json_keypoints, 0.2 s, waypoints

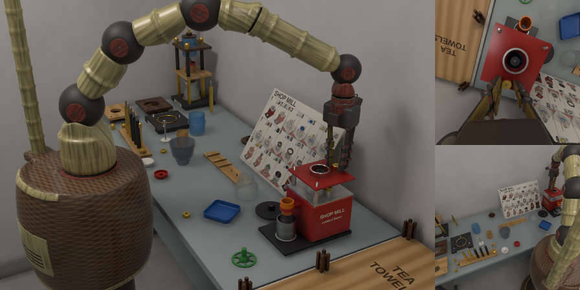R 509 -556 216, 0 1 -100, -3 100 1, 30. Camera -686 -1222 907, 65 62 -43, 68 -73 -2
{"arm": {"points": [509.5, -556.8, 335.8, 510.1, -581.1, 215.7, 508.8, -531.0, 216.0]}}

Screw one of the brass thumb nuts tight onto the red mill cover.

{"arm": {"points": [509.1, -558.5, 335.7, 520.2, -580.0, 215.5, 497.0, -535.4, 215.9]}}
